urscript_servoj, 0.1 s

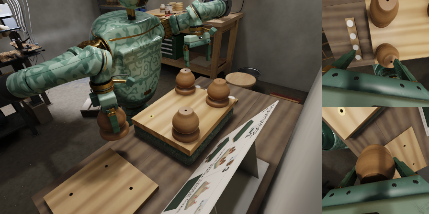R joints 101 85 -72 127 -127 129 -69, 379 -379 174, 0 -1 -100, 92 -40 1, 96. L joints 122 37 -86 124 -112 111 31, 413 110 222, 12 -6 -99, -35 -94 1, 110. Torso joints 232. Base. Camera 847 -623 568, -56 59 -58, 75 65 -7
servoj([1.7572, 1.4794, -1.2587, 2.2223, -2.2176, 2.2469, -1.2031]) # right
rq_move(32) # right
servoj([2.1245, 0.6512, -1.4983, 2.1648, -1.9466, 1.9299, 0.5491]) # left
rq_move(0) # left
set_torso([0.232])
set_base([0.000, 0.000, 0.0000])

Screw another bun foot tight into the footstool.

servoj([1.9089, 1.3476, -1.4143, 2.3074, -2.1331, 2.1669, -1.1430]) # right
rq_move(55) # right
servoj([2.1139, 0.5468, -1.4787, 2.1307, -1.9103, 1.9614, 0.6424]) # left
set_torso([0.230])
